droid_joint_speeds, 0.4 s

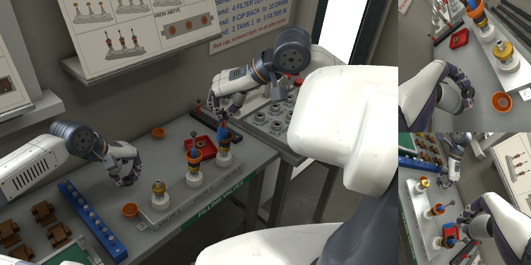R joints 85 21 -58 98 81 -77 -8, 533 48 1053, 24 6 -97, 20 97 11, 0, tips 15 41 124, 24 51 125, 6 53 125, -10 42 60, -21 40 54. L joints 83 74 -86 108 95 -52 -13, 522 296 871, 0 0 -100, -71 71 0, 23, tips 15 -26 124, 23 -64 125, 6 -64 125, -10 -40 59, -21 -40 53. Torso joints 588. Base. Camera -88 152 1484, 79 -6 -61, -8 -100 0

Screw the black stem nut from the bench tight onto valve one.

[0.00, 0.00, 0.00, 0.00, 0.00, 0.00, 0.00, 1.00, 0.000, 0.000, 0.000, 0.000, 0.000, 0.000, 0.000, 0.000, 0.000, 0.000, 0.000, 0.000, 0.000, 0.000, 0.000, 0.34, -0.10, 0.01, 0.71, -1.09, -0.72, 2.40, 0.92, 0.000, -0.009, 0.000, 0.002, 0.005, 0.000, 0.000, 0.000, 0.000, 0.000, -0.002, -0.004, -0.001, -0.002, -0.003, 0.000, 0.000, 0.000, 0.000]
